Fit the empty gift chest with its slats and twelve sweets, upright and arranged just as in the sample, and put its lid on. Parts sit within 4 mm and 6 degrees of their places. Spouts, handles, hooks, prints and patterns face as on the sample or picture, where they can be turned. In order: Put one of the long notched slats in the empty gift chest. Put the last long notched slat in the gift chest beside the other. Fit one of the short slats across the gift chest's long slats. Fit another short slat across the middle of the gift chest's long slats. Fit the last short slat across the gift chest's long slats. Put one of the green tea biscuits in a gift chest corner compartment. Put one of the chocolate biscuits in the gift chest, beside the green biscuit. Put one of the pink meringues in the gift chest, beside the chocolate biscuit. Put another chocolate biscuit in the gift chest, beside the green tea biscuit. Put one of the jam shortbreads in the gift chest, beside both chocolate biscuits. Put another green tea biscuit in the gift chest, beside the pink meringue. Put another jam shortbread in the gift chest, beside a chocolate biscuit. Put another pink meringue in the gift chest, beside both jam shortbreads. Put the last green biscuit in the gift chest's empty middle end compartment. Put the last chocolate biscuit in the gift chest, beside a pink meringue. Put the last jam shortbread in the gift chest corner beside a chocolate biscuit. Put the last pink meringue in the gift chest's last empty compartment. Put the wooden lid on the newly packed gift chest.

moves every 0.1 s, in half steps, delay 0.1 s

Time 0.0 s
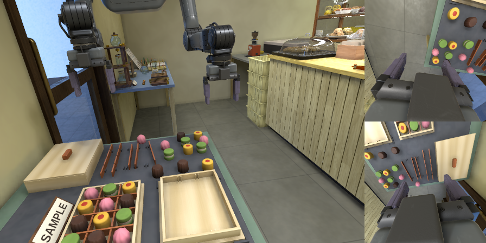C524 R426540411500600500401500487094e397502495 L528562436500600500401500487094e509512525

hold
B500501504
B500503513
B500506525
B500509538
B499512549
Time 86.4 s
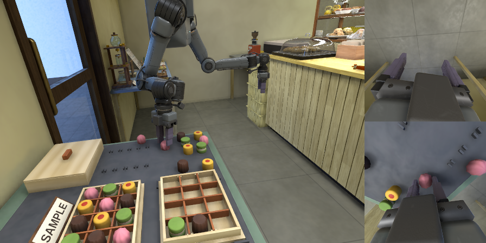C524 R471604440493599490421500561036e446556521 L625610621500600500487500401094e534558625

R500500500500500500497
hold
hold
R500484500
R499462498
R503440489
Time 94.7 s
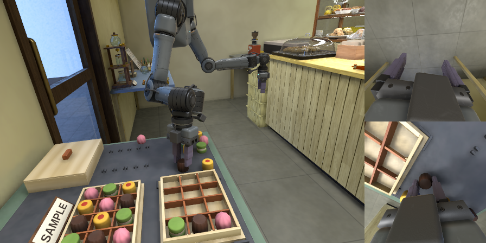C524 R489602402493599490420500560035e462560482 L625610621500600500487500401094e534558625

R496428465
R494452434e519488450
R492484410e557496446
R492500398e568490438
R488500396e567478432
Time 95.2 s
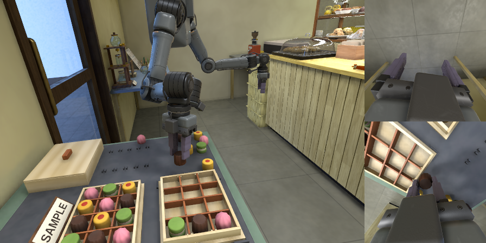C524 R488589389493599491420500560035e463556470 L625610621500600500487500401094e534559625

R488500396498500501500
R491500397
R492502403
R491504413
R493510435
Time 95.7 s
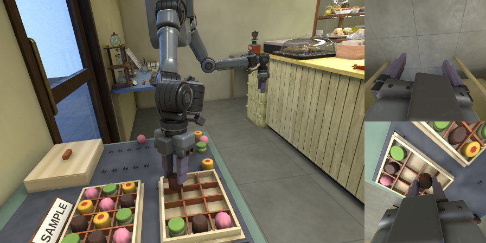C524 R486589361493599491420500560035e481547450 L625610621500600500487500401094e534558625

R495516459
R498514480
hold
hold
hold
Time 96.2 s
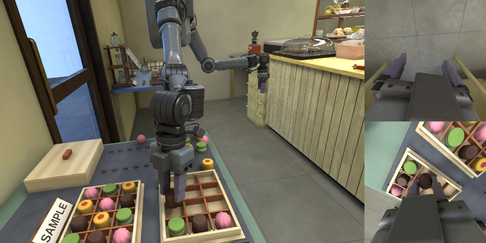C524 R484591351493599490420500560035e487539443 L625610621500600500487500401094e534558625

R501524502
R499546503
R500546504
R501532502
R500520500
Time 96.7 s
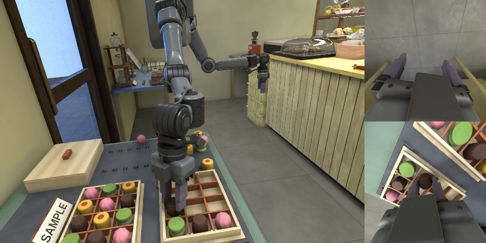C524 R484599351493599490420500560035e489540443 L625610621500600500487500401094e534558625

R500512500500500500513
hold
hold
R500500500
hold
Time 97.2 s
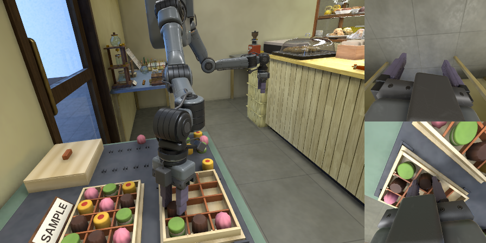C524 R485601351493599490420500560044e490540444 L625610621500600500487500401094e534558625

hold
R500498500
R502478503
R505458513
R523464544
R539482577
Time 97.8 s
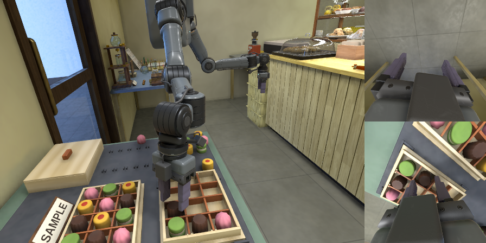C524 R485597352493599490420500560048e488541445 L625610621500600500487500401094e534558625

R551498597
R552502599
R551502597
R551504597
R552504599
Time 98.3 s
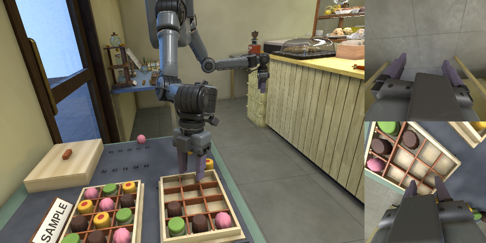C524 R498594376492599489420500560048e478554462 L625610621500600500487500401094e534558625

R550504596
R542502582
R531502563
R517502534
R506500510
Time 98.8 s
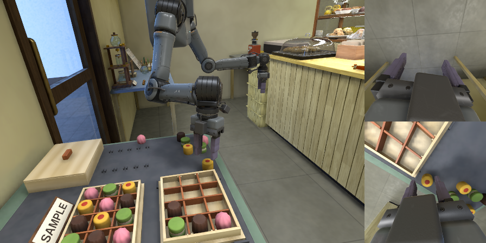C524 R510595400492599490420500560048e466557471 L625610621500600500487500401094e534558625

hold
hold
hold
hold
R500514500
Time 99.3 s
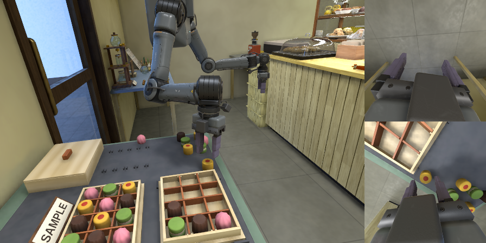C524 R510595401493599490420500560048e466557472 L625610621500600500487500401094e534558625

R498528501500500500497
R499536503
R498534501
R499524498
R500514500
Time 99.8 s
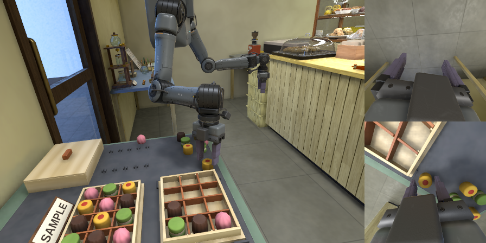C524 R510603401493599491420500560045e469560475 L625610621500600500487500401094e534558625

R500506500500500500497
R500502500
R500500500500500500497
hold
R500500500500500500497
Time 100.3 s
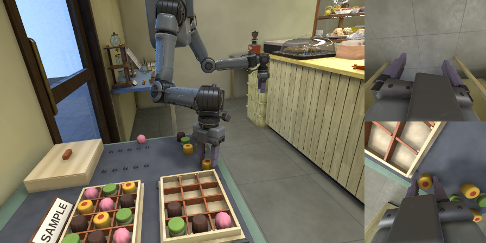C524 R510604401493599490420500560039e471560476 L625610621500600500487500401094e534558625

hold
R500500500500500500497
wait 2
R500496500
R500478500
R498456497
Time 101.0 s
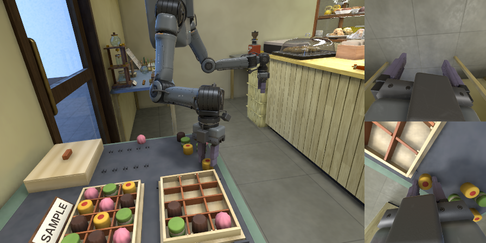C524 R510603401493599491420500560035e471560476 L625610621500600500487500401094e534558625

R496434486
R492428470
R485452442
R479484415
R476500403
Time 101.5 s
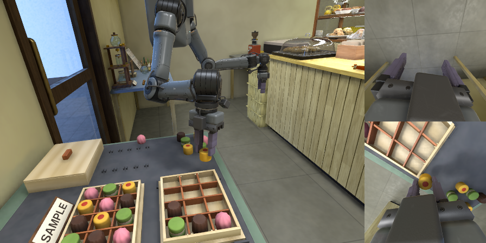C524 R507589392493599491420500560035e467555467 L625610621500600500487500401094e534558625

R474500399
R474500399
R475500401
R477500407
R478502418
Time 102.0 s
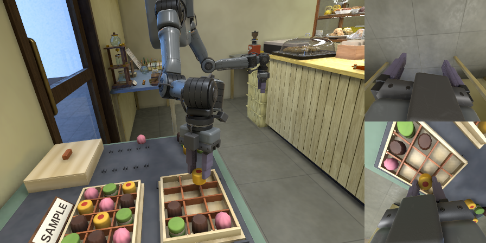C524 R501589365493599491420500560035e484549453 L625610621500600500487500401094e534558625

R484510440
R490516462
R494514482
hold
hold
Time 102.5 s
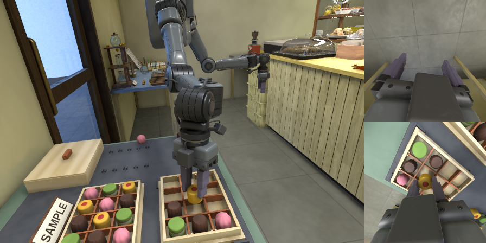C524 R498591353493599491420500560035e492540444 L625610621500600500487500401094e534558625

hold
R501524502
R503544501
R501544502
R499532498
R499520498
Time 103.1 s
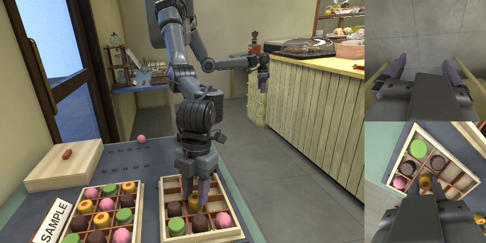C524 R498598353493599491420500560035e494541445 L625610621500600500487500401094e534558625

R500512500500500500513
hold
hold
hold
R500496500
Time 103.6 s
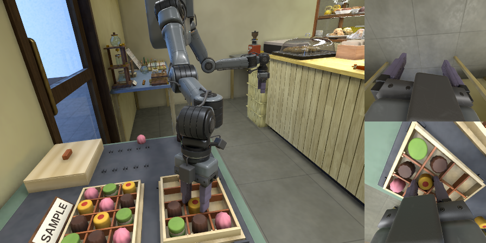C524 R498602353493599491420500560048e495541445 L625610621500600500487500401094e534558625

R502478503
R503460512
R504466546500502500500
R510482585500504500500
R514496608
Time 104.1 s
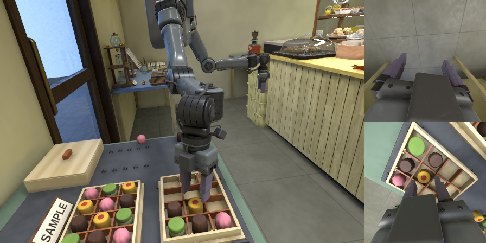C524 R498595357493599490421500561048e491545448 L625610620500600500487500401094e534558625

R513502610500504500500
R513502606
R513502606503504501500
R512502609503504501500
R512502609502504499500
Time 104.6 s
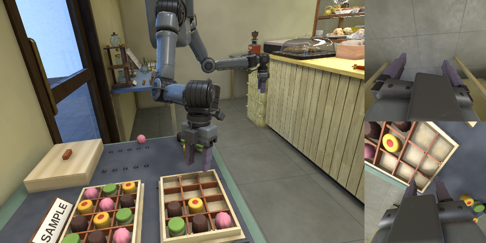C524 R502594386492599490423500563048e472556466 L625610621500600500487500401094e534558625

R514504608502504499500e430498543
R514502608
R513502606
R512502604502502499500
R510502589502504499500
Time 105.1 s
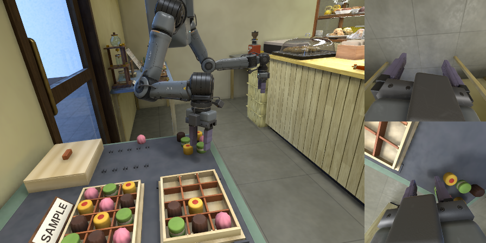C524 R505595415492599490424500565048e453556478 L625610621500600500487500401094e534558625

R508502567500506500500
R505500536
hold
R501500502
hold
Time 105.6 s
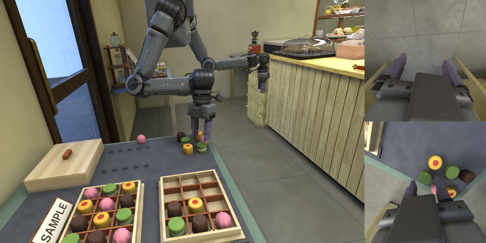C524 R507595431492599490426500567048e445553482 L625610621500600500487500401094e534558625

R500502500
R499514498
R499528498501500502497
R500534500
R500532500500500500500
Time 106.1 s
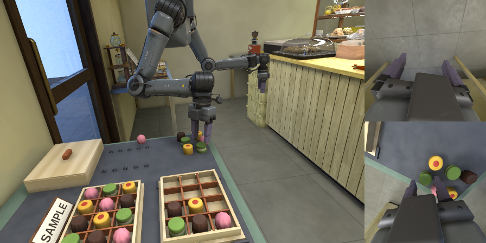C524 R507598430491599491426500567048e446555484 L625610621500600500487500401094e534558625

R500524500
R500516500500500500497
hold
R500500500500500500497
hold
